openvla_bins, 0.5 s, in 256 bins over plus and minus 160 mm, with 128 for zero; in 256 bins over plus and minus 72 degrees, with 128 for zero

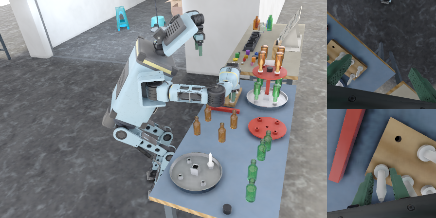R 440 -69 1766, 12 83 54, -23 -51 83, 32. L 237 -391 1853, 11 83 54, -10 -53 84, 110. Base. Camera 995, -11 -83 -54

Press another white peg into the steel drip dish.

128 128 128 128 128 128 7 128 128 128 128 128 128 255 128 128 128
